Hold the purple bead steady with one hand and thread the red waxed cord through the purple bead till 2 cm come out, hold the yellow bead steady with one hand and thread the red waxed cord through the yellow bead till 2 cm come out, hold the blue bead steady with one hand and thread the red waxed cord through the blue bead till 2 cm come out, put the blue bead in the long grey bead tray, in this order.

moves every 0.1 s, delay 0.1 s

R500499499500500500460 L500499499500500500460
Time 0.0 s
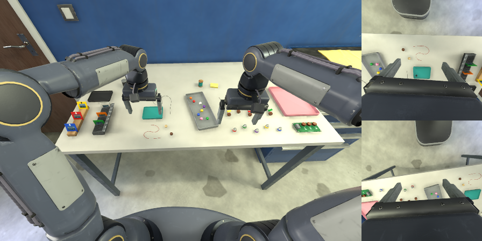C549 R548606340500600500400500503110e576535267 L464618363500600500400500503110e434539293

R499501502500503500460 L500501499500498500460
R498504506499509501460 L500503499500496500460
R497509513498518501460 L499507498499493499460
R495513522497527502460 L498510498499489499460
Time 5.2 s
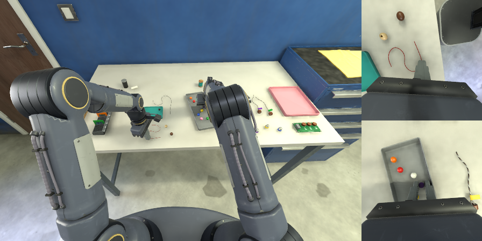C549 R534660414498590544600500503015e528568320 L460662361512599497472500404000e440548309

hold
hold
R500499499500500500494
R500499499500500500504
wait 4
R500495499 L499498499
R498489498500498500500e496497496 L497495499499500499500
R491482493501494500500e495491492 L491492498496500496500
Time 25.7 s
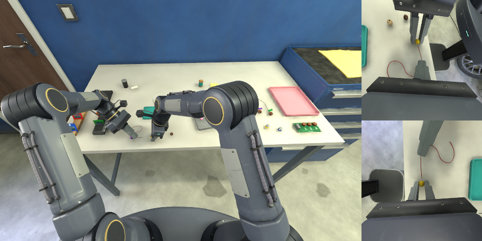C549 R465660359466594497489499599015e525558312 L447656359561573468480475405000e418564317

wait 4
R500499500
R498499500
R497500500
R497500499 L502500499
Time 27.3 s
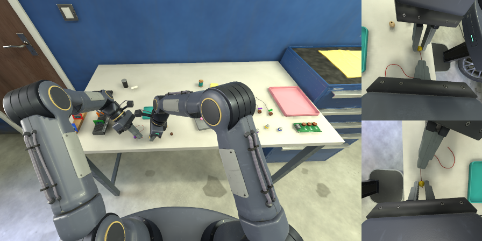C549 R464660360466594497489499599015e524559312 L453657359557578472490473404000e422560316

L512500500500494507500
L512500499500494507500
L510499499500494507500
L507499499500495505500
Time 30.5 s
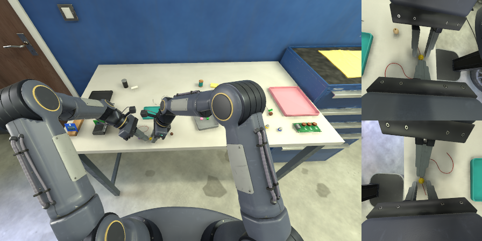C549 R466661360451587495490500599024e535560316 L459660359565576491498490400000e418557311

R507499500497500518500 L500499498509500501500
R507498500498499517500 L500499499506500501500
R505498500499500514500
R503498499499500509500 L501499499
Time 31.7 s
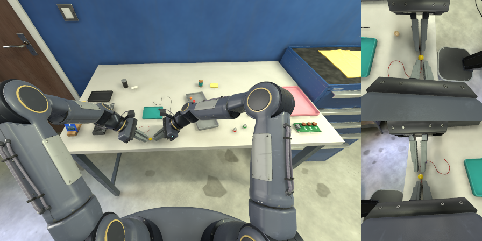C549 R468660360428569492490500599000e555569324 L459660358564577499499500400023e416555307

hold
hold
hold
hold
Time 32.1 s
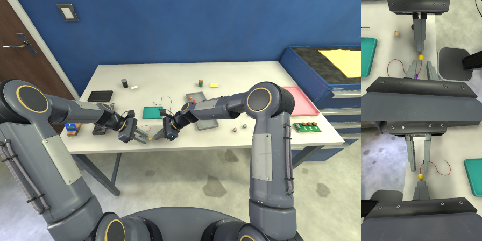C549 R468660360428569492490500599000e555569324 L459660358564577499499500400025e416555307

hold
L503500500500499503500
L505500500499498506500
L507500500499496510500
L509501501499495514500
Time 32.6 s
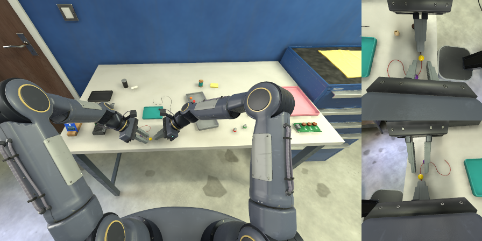C549 R469660360428569492490500599000e555569324 L460660358559581500501499400025e421552307

L510501501499494515500
L509500501499494514500
L506499501500496510500
L504499500500498507500
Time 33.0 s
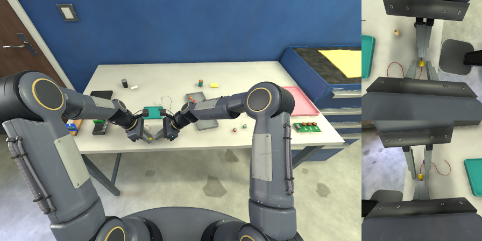C549 R468660360428569492490500599000e555569324 L464661359541591503510499400025e432548306

hold
hold
L500500499
L501500499501500500487
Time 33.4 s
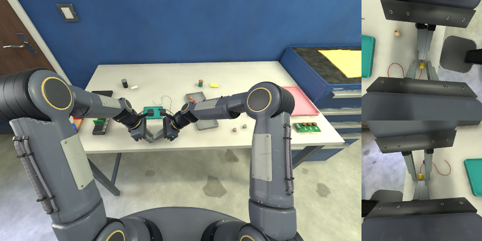C549 R468660360428569492490500599000e555569324 L464661359537593503511499401025e433547306

hold
L500499499500500500500
hold
hold
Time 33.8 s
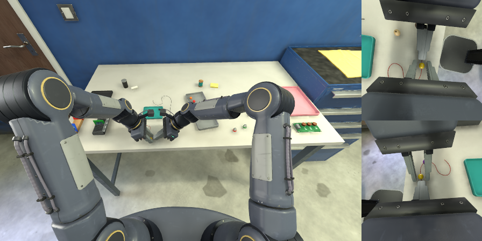C549 R468660360428569492490500599000e555569324 L464661359537593504511500401018e433547306

hold
L501499499
hold
hold
hold
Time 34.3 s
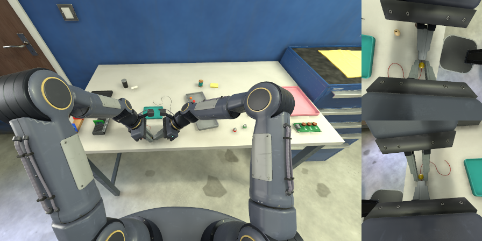C549 R468660360428569492490500599000e555569324 L464661359537593504511500401015e433547306

L496499499
L492499498
L486499497
L481500496
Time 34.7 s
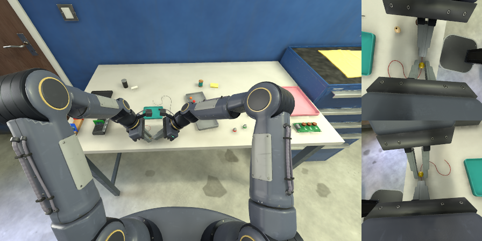C549 R468660360428569492490500599000e555569324 L461661359537593504511500401015e432547305

L479500496
L480499497
L485499498
R500500499500500500520 L490499498500500500510
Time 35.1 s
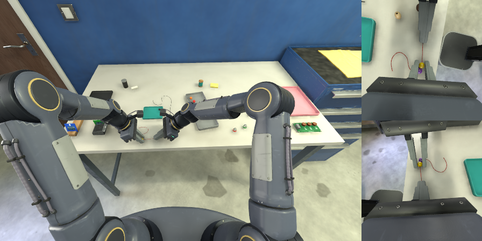C549 R469660360428569492490500599000e555569324 L452661358537593504511500401015e428547304

L496499498500500500509
R501499499
hold
hold
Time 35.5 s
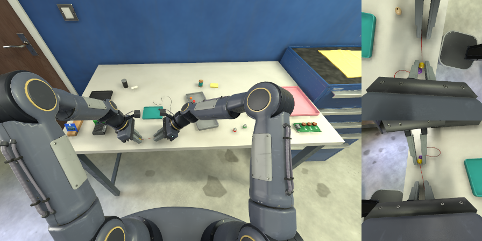C549 R468660360428569492490500599020e555569324 L451661358537593504511500401024e427547304

hold
hold
hold
L501497499
L502494499500500501500
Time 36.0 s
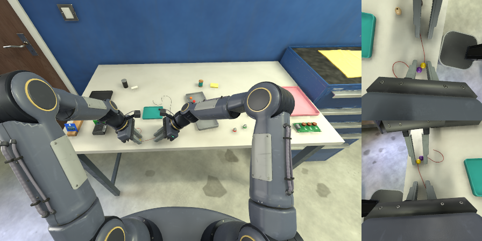C549 R469660360428569492490500599020e555569324 L451660358537593504511500401024e427547303

R501496499 L505491499500500502500
R504492500501499500500 L508491498500500503500
R511486503502497499500 L510495498500500504500
R518481508502495497506 L511499498500500504500e508498501
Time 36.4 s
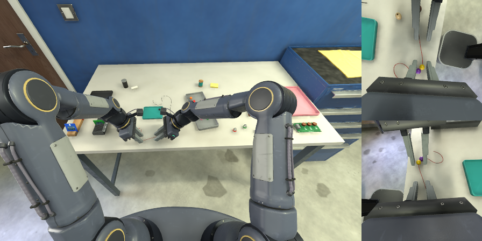C549 R471657361429570492488499599020e556566323 L454657357533594504511500401024e431545302

R527479514504490495500 L510504498500500504500e506501504
R533481519507485493500 L507507499500500503500e506503506
R537487522509481491500 L504508499
R536494521510478489500 L502506499500500501476
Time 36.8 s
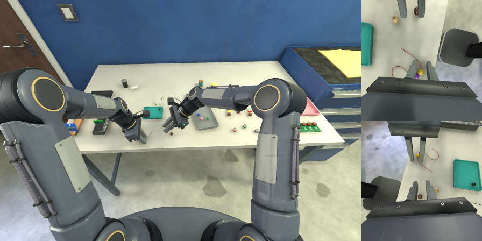C549 R485649369439578485467492594026e556563320 L457660357529596503511500401024e433545303

R534499521510477488500
R535501522511476487500 L500500498
R535501521511476488500
R534501522511475488500
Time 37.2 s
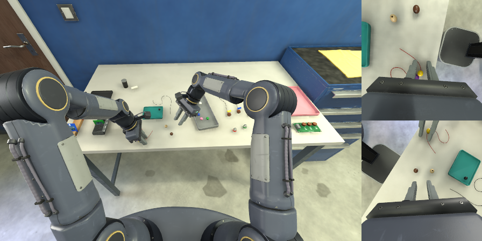C549 R498649377458589481438488577026e554566322 L457661357529596503511500401022e433545304

R534501523512475488500
R534501523512476488500
R534500523511476488500
R533500523511477488500
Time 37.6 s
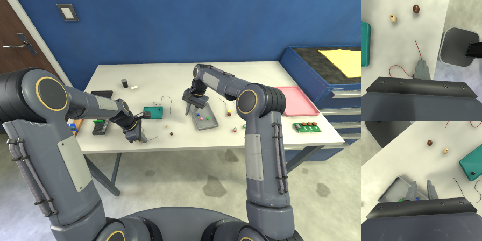C549 R515649389485598486410492543026e550571325 L457661357529596503511500401000e433545304

R528500519509481490500
R521499514507485492500
R511499507504492495500
hold
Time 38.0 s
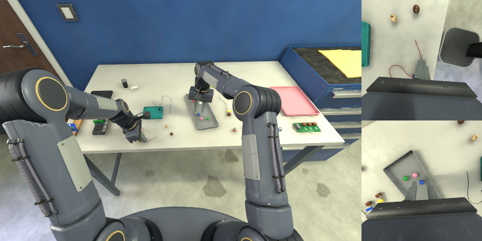C549 R524649395499600495402500521026e548572326 L457661357529596503511500401000e433545303

hold
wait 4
R499500498
hold
R500499499
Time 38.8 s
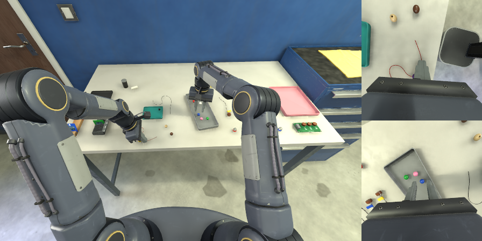C549 R524650395499600495402500521026e548571326 L457661357529596503511500401000e433545304

hold
R501500499
R501502500499500501500 L501498499
R501505501497500501500 L502496500500500499500
R502510503494500502500 L502494500498502497500
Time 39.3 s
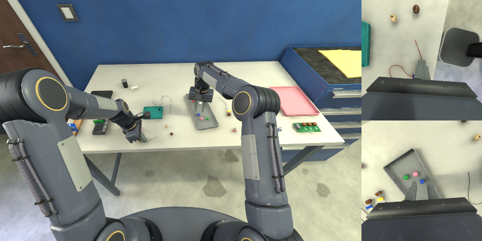C549 R524650396499600494402500521026e548574327 L457661357529596503511500401000e433545303

R502513505493500502500 L502494500496505494500
R502515504494500501500 L502495501494508490500
R500514502496500501500 L501496501493511487500
R501512500 L500496500492512485500
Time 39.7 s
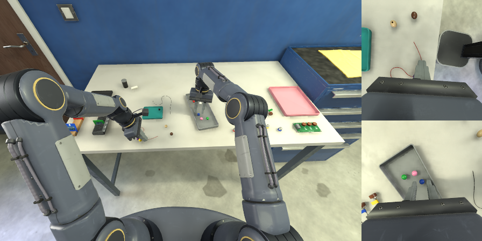C549 R525656398496599484402500521026e546586332 L458658357540592493501492400000e428550307

R501509499 L500496500491512484500
R501505499 L500496500491513484500
R500503499500500500484 L500496501491513484500
L500496501492512486500
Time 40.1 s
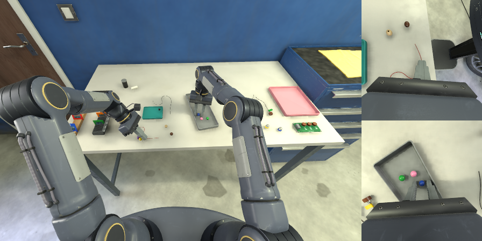C549 R525660398496599483402499521026e546587333 L458657358556578472479481404000e422561316

L499496500492511487500
L499496499494508490500
L500498499497505493500
L501499499
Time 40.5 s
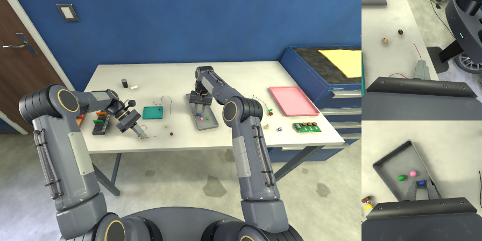C549 R525660398496599483402500521026e546587333 L457656358564564456462477411000e420570322

hold
L501499499499500500500
hold
hold
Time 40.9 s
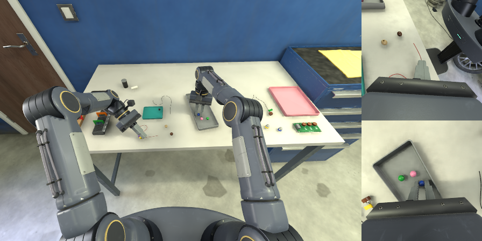C549 R525660398496599483402499521015e546587333 L457656358564562455460477411000e420571323

R501499498500500500494
R501499498500500500504
hold
hold
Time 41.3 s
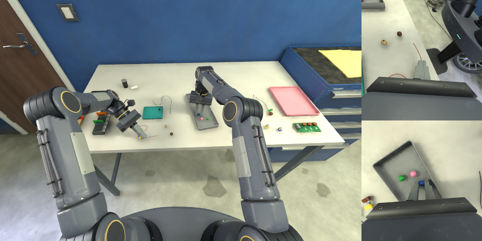C549 R525660398496599483402500521015e546587333 L457656358564562455460476411000e420571323

R500494499
R498488497500502500500
R493483492500507500500
R486481486500513500500
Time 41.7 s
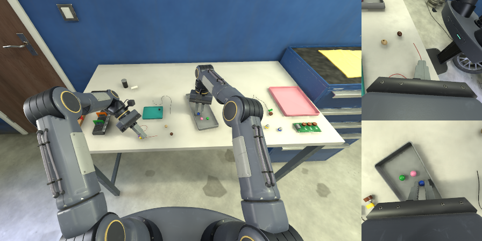C549 R524657397496598483403500524015e546584331 L457656358564562455460476411000e420571323

R475484477500520500500
R467491469500526500500
R462496465500529500500
R460498464500529501500e494472482
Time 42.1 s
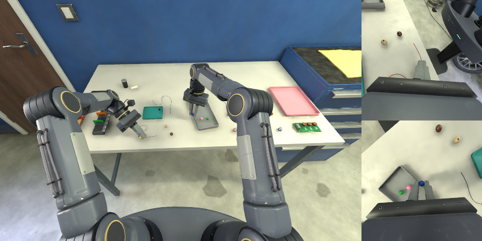C549 R512652387491599486416500554015e544569324 L457656358564562455460476411000e420571323

R460499463500529501500
R461499464499529500500
R463499466499528500500
R465500470500525500500
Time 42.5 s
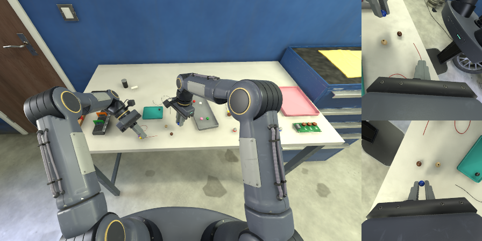C549 R496652373486599490443500582015e540560318 L457656358564562455460476411000e420571323

R471502476500520500500
R476503482500516500500
R481504488500512501500
R485504491500509501500
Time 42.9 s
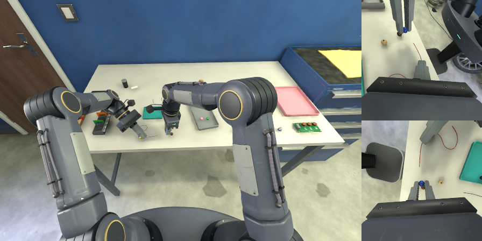C549 R481653363483599495473500596015e531555311 L457656359564562455460476411000e420571323

R490503494500506500500
R495501496500503500500
R498500498
hold
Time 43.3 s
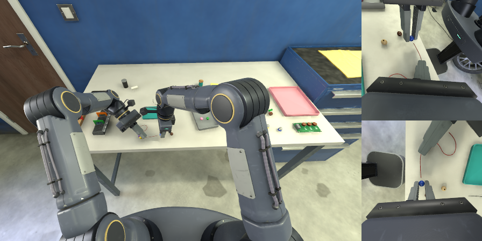C549 R477654361483598497481500598015e529555310 L457656359564562455460476411000e420571323

hold
hold
R500500498
R499501498
R499501498
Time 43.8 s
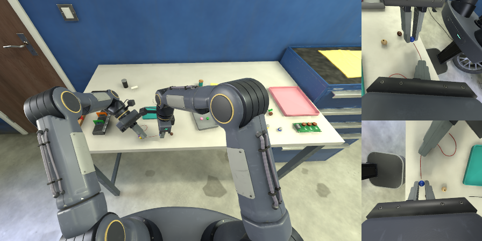C549 R477655360483598496481500598015e528555310 L457656359564562455460476411000e420571323

R499501499 L502499500
R499500499 L504499500
L506499500
L508499500501498501500
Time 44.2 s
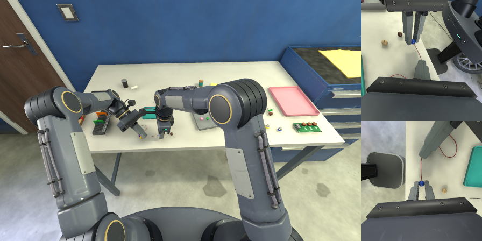C549 R476655360483598496481500598015e528556310 L459656359564562455460476411000e420571323

L510499500501496502500
L511498500500492504500
L512497500500488505500
L513497499501486506500
